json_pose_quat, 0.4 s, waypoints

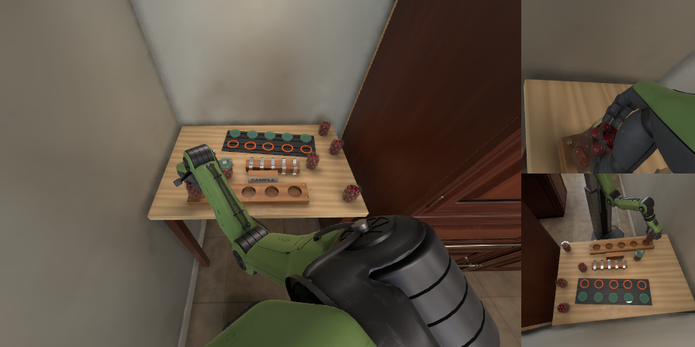R 621 -80 110, -1 0 -100, 98 22 -1, 49, tips 15 13 124, 24 78 125, 7 78 125, -10 43 55. Base. Camera 114 -43 698, 52 -36 -77, -57 -82 0
{"arm": {"position": [0.621, -0.080, 0.110], "rotation": [0.003, -0.624, -0.781, 0.002], "gripper": 0.049, "thumb": [0.015, 0.013, 0.124], "index": [0.024, 0.078, 0.125], "middle": [0.007, 0.078, 0.125], "ring": [-0.010, 0.043, 0.055]}, "base": [0.000, 0.000, 0.000]}

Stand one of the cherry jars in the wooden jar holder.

{"arm": {"position": [0.620, -0.100, 0.107], "rotation": [0.002, -0.648, -0.761, 0.000], "gripper": 0.034, "thumb": [0.016, 0.035, 0.121], "index": [0.023, 0.069, 0.124], "middle": [0.007, 0.067, 0.122]}}
